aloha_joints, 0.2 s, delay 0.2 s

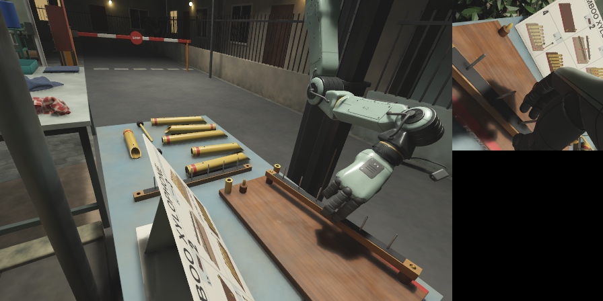R joints -89 22 76 -39 -95 53, 212 529 89, 10 -30 -95, 91 42 -4, 36, tips 20 28 149, 31 84 150, 8 84 150, -13 49 79. Torso joints 758. Base. Camera 618 862 463, -24 -85 -48, -97 23 9
[-1.560, 0.379, 1.330, -0.676, -1.654, 0.933, 0.31, 0.020, 0.028, 0.149, 0.031, 0.084, 0.150, 0.008, 0.084, 0.150, -0.013, 0.049, 0.079, 0.758, 0.000, 0.000, 0.000]

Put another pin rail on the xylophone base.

[-1.519, 0.346, 1.577, -0.654, -1.739, 0.758, 0.32, 0.020, 0.028, 0.149, 0.031, 0.084, 0.150, 0.008, 0.084, 0.150, -0.013, 0.049, 0.079, 0.758, 0.000, 0.000, 0.000]
